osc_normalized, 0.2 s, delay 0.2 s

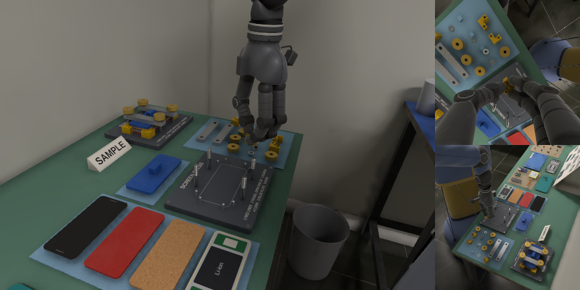R 519 19 899, 0 0 -100, -100 -2 0, 3, tips 0 -14 176, 15 12 178, -15 12 178. Camera 114 341 1157, 75 -44 -50, -49 -87 4

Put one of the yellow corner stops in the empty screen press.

[-0.195, 0.224, 0.010, -0.003, -0.009, -0.050, 1.00, 0.000, 0.000, 0.000, 0.000, 0.000, 0.000, 0.000, 0.000, 0.000]
